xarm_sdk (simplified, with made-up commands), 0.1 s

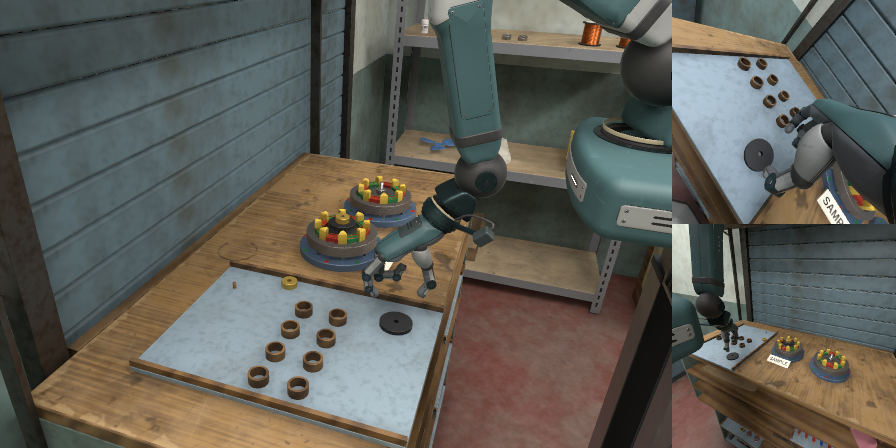R 378 115 70, -2 -1 -100, 95 31 -3, 41, tips 16 9 117, 15 85 118, 6 43 74. Base. Camera 270 846 571, 25 -85 -46, -95 -30 3
arm.set_servo_cartesian([378.5, 115.1, 70.2, -178.5, 0.4, 107.8])
arm.set_gripper_position(360)
arm.move_thumb(15.6, 8.5, 117.0)
arm.move_index(15.3, 85.1, 117.7)
arm.move_middle(6.5, 43.2, 74.0)
base.move(0.0, 0.0, 0.0)

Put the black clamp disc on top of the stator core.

arm.set_servo_cartesian([378.0, 117.3, 52.4, -179.8, -0.2, 107.8])
arm.move_index(15.4, 85.2, 117.7)
arm.move_middle(6.7, 43.3, 74.0)
base.move(0.1, 0.0, 0.0)
